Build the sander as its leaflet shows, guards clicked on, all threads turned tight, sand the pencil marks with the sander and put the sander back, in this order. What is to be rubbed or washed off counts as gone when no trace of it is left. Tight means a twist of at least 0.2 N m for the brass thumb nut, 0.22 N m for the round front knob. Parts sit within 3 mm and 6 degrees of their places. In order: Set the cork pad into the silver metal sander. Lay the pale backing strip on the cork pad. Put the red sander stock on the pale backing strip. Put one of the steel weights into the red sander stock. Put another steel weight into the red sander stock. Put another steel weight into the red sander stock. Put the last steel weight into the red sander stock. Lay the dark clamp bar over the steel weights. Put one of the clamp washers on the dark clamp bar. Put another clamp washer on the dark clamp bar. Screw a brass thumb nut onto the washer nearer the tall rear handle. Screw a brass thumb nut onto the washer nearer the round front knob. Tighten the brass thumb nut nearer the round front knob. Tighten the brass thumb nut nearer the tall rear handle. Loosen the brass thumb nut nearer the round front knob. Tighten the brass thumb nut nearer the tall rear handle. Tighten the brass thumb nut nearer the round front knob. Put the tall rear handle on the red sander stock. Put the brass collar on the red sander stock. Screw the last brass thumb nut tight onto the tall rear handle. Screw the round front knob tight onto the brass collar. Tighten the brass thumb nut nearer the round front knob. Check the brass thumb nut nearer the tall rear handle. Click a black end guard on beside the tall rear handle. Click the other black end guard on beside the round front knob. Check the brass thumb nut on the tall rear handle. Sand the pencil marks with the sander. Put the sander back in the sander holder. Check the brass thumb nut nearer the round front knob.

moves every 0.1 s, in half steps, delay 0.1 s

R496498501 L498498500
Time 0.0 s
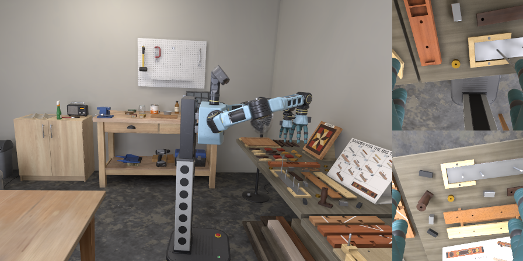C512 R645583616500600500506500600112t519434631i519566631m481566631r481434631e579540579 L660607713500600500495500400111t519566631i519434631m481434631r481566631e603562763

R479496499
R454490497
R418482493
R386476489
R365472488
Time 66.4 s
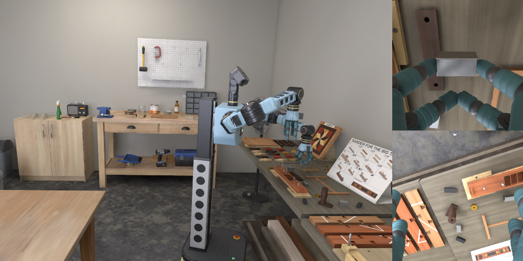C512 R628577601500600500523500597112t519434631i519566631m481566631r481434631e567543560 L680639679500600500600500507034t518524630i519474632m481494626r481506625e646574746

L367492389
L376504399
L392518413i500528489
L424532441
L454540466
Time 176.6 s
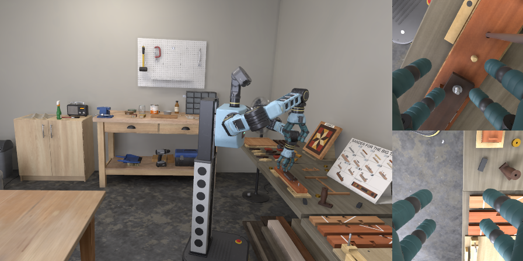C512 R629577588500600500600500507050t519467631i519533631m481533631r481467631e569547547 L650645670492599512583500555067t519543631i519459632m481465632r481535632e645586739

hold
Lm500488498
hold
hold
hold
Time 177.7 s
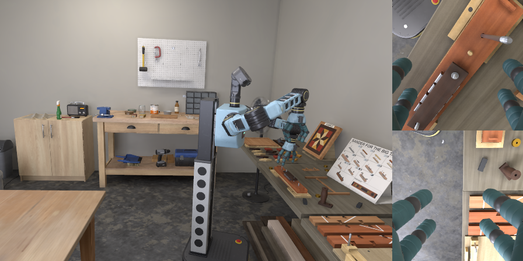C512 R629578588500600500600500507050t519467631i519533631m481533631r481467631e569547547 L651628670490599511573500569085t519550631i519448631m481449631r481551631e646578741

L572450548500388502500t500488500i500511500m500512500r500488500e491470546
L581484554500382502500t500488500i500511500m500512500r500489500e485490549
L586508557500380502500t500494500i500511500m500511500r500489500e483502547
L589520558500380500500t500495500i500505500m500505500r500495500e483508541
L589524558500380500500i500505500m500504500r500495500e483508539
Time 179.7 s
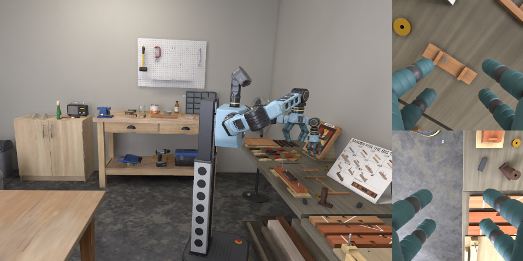C512 R629577588500600500600500507050t519467631i519533631m481533631r481467631e569547547 L717633713510599490436499423048t519532631i519468631m481468631r481532631e642578752

L528568520501390498500
L517570510501404498500
L507560502501428498500
L502544500501450498500
hold
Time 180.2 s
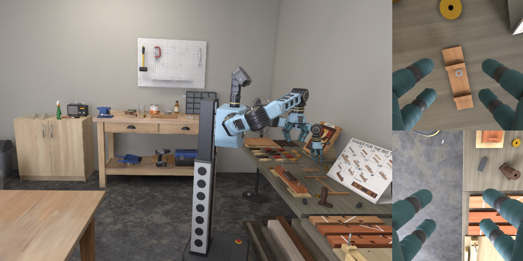C512 R629577588500600500600500507050t519467631i519533631m481533631r481467631e569547547 L722646717514599499498499400048t519532631i519468631m481468631r481532631e644583746

hold
L496504501501496498500
hold
L496500501
L498498499500500500500
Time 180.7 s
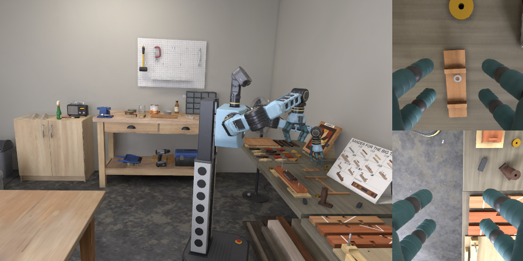C512 R629577588500600500600500507050t519467631i519533631m481533631r481467631e569547547 L722648717515599501507500400048t519532631i519468631m481468631r481532631e643584746

hold
hold
hold
Lm500510501r500490501
Lr500491501
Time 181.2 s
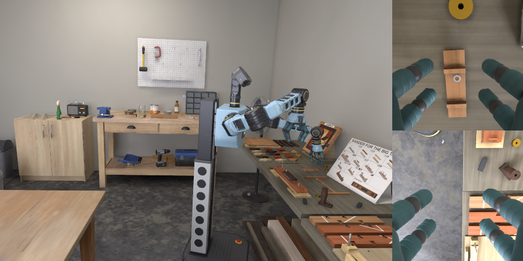C512 R629577588500600500600500507050t519467631i519533631m481533631r481467631e569547547 L722648717515599501507500400048t519532631i519468631m481469631r481531631e644584746

Lm500510501r500490501
Lm500511499r500489499
Lm500511499r500489499
Lm500512498r500489498
Lm500511498r500489498
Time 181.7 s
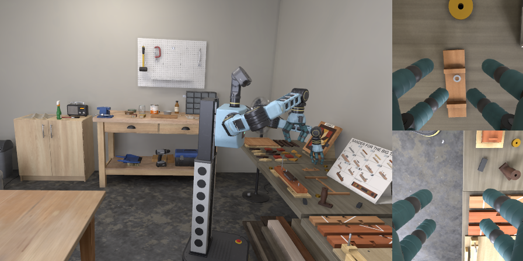C512 R629577588500600500600500507050t519467631i519533631m481533631r481467631e569547547 L722648717515599501507500400048t519532631i519468631m481486631r481515631e644584746

Lm500510498r500490498
hold
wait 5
L496498501
hold
hold
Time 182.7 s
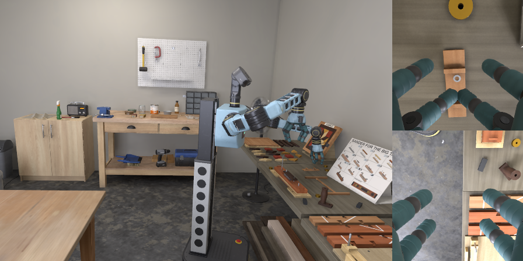C512 R629577588500600500600500507050t519467631i519533631m481533631r481467631e569547547 L722648717515599501507500400048t519532631i519468631m481493630r481507630e644584746

hold
L496520499
L494540499
L492552500
L494548499
L496532499
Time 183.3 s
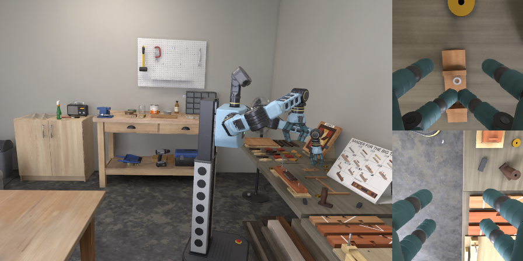C512 R629577588500600500600500507050t519467631i519533631m481533631r481467631e569547547 L722654717515599501507500400048t519532631i519468631m481493630r481507630e643587745

hold
hold
hold
hold
L497502503
L497504503
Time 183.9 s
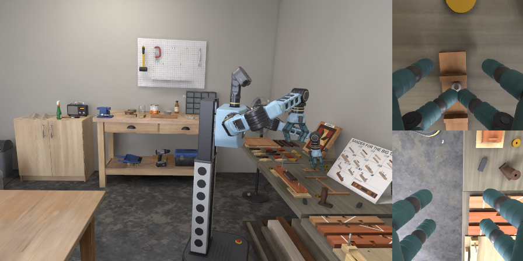C512 R629577588500600500600500507050t519467631i519533631m481533631r481467631e569547547 L721657716515599501507500400048t519532631i519468631m481493630r481507630e643587744

L497508503
L498510500
L498512500
L498512500
L498510500
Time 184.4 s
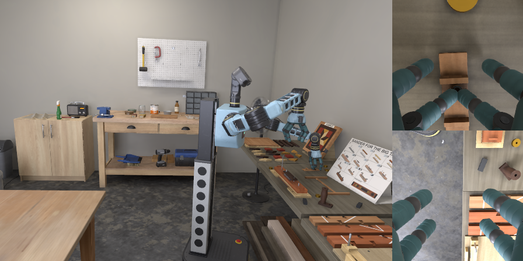C512 R629577588500600500600500507050t519467631i519533631m481533631r481467631e569547547 L721659717515599501507500400048t519532631i519468631m481493630r481507630e643588743

Lm500503499r500497499
L498500500m500504498r500495498
Lm500506498r500493498
Lm500508497r500491497
Lm500504499r500495499
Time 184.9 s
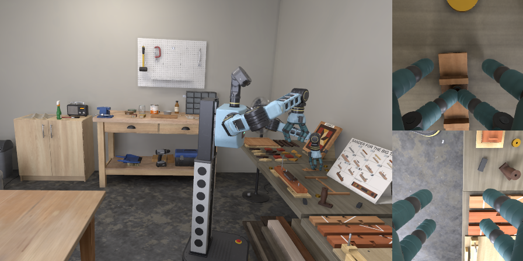C512 R629578588500600500600500507050t519467631i519533631m481533631r481467631e570547547 L721659717515599501507500400048t519532631i519468631m481494630r481506630e643588743

Lm500503499r500498499
Lm500502499
hold
Lr500498499
L498502500
L498504500
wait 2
Lm500503499
Lm500513493r500488493
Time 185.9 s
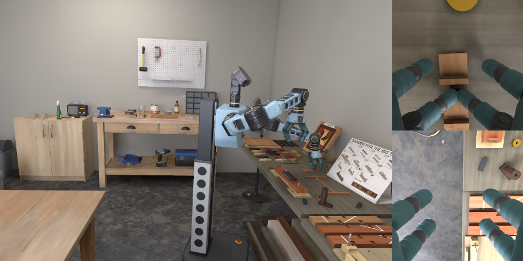C512 R629577588500600500600500507050t519467631i519533631m481533631r481467631e569547547 L721659717515599501507500400048t519532631i519468631m481493629r481506629e643588743

hold
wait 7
L498500500
L498490500
L496480501
L492470500502502500500
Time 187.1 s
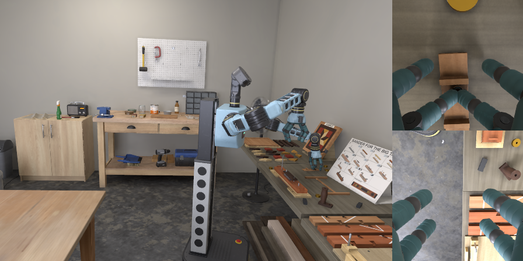C512 R629578588500600500600500507050t519467631i519533631m481533631r481467631e569547547 L722658717515599501507500400048t519532631i519468631m481494629r481506629e643588743

L485464499
L479466499
L475470500
L480480501
hold
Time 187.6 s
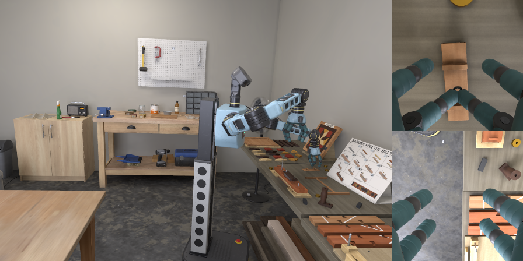C512 R629577588500600500600500507050t519467631i519533631m481533631r481467631e569547547 L718652717515599502506501400048t519532631i519468631m481494629r481506629e642586749

hold
hold
hold
L498490500
L498480500
L498468500
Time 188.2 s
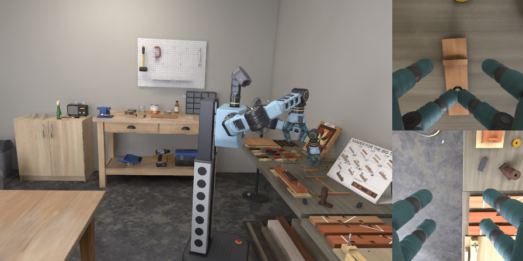C512 R629577588500600500600500507050t519467631i519533631m481533631r481467631e569547547 L718651717515599502506501400048t519532631i519468631m481494629r481506629e642586750

L495460495
L479464474500510498500
L458474447500520500500
L431484412500534500500
L409488382498544500500e499504502
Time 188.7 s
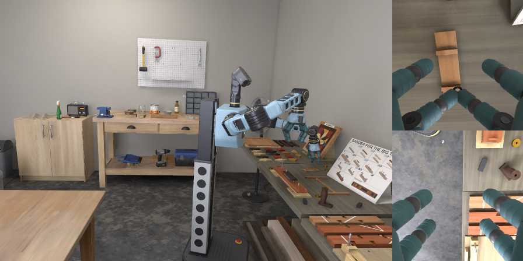C512 R629577588500600500600500507050t519467631i519533631m481533631r481467631e569547547 L713645710516599500497501400048t519532631i519468631m481494629r481506629e641585752

L394490363498552500500e502502493
L388488355498554500500e509502479
L387488351499556502500e514506464
L386488349499558502500e518508448
L384488347499558502500e521508435
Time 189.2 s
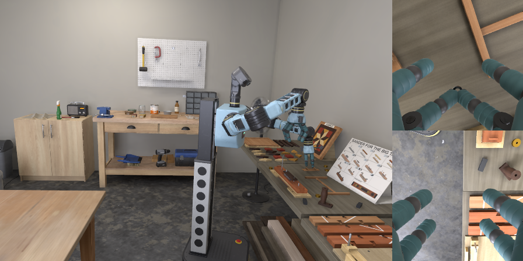C512 R629577588500600500600500507050t519467631i519533631m481533631r481467631e569547547 L692643682515599495462501407048t519532631i519468631m481494629r481506629e642585749

L384488347500558502500
L384488347498558500500
L387488351498556500500
L390488356498554500500
L399488368498550500500e508500397
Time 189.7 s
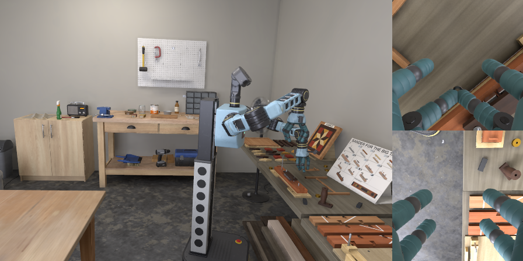C512 R629577588500600500600500507050t519467631i519533631m481533631r481467631e570547547 L670641651511599490430500429048t519532631i519468631m481494629r481506629e646587732

L418490395500542500500
L440492422498530500500
L462496456498518500500
hold
hold
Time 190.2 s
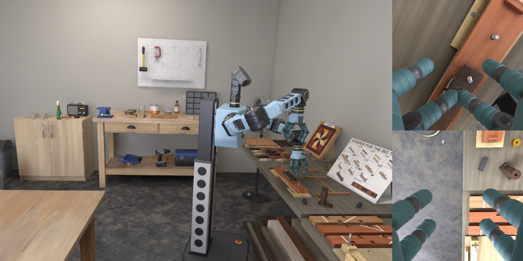C512 R629578588500600500600500507050t519467631i519533631m481533631r481467631e570547547 L658640636509599487417500444048t519532631i519468631m481494629r481506629e646587719

hold
hold
L499498502
hold
hold
L501498504
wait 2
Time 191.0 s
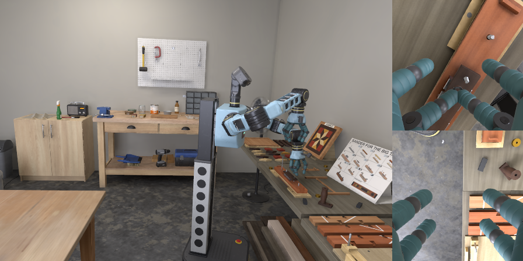C512 R629578588500600500600500507050t519467631i519533631m481533631r481467631e569547547 L658640636509599487417500445048t519532631i519468631m481494629r481506629e646587719

hold
L490508492
L484516483502500501500
L484516483
hold
L495502497
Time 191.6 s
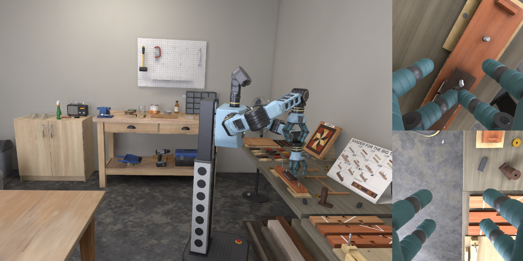C512 R629578588500600500600500507050t519467631i519533631m481533631r481467631e569547547 L657642634508599488417500445048t519532631i519468631m481494629r481506629e645588716

hold
hold
L499500502
L498504500498500499500
L498510500
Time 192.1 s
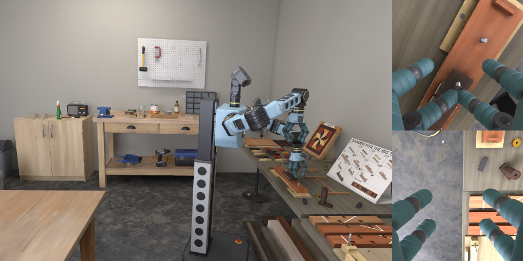C512 R629578588500600500600500507050t519467631i519533631m481533631r481467631e569547547 L656642633508599488417500445048t519532631i519468631m481494629r481506629e645588716

L499512502
L499512502
L499512502
L499514502
L499514502
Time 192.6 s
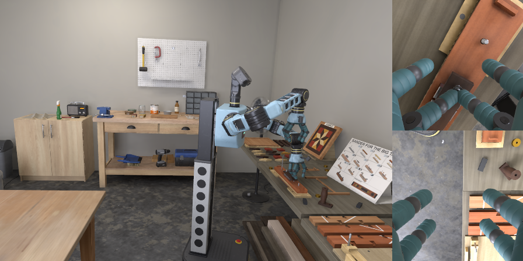C512 R629578588500600500600500507050t519467631i519533631m481533631r481467631e569547547 L656644633508599487417500445048t519532631i519468631m481495629r481506629e645589717

L499498502
hold
hold
hold
hold
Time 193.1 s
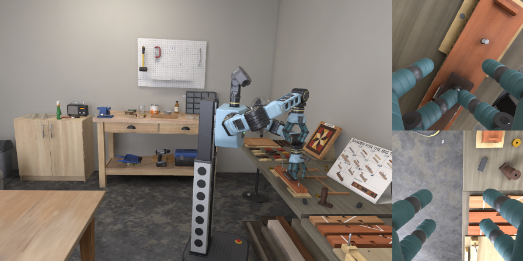C512 R629578588500600500600500507050t519467631i519533631m481533631r481467631e570547547 L656645633508599487417500445048t519532631i519468631m481494629r481506628e645589717

hold
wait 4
Lm500493501r500507501
Lm500490501r500510501
hold
Lm500492501r500507501
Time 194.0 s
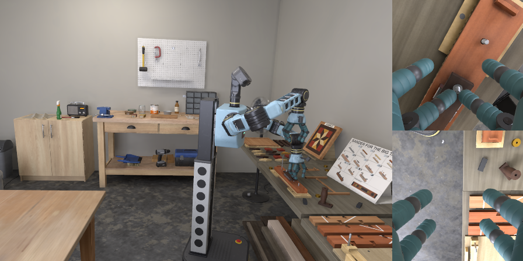C512 R629578588500600500600500507050t519467631i519533631m481533631r481467631e569547547 L656645633508599487417500445048t519532631i519468631m481487629r481513629e645590717

Lm500499501r500501501
Lm500502501r500498501
hold
Lr500498501
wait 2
R517524510500518500500t500512500i500488500m500488500r500512500 L499490502
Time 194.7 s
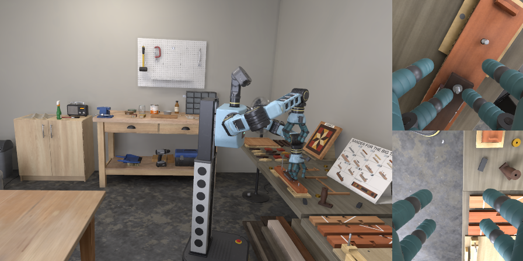C512 R629578588500600500600500507050t519467631i519533631m481533631r481467631e569547547 L656645633508599487417500445048t519532631i519468631m481487631r481513631e645590717

R538552520500536500500t500504499i500493499m500494499r500506499 L499482502
R565590529500560500500t500504500i500496500m500496500r500504500 L500468502
R585616537500578500500t500505500i500494500m500495500r500505500 L501458504
R599636541500592498500t500504500i500495500e582516531 L498444519
R604644544500598498500t500505500m500495500e593520541 L495432538500502502500
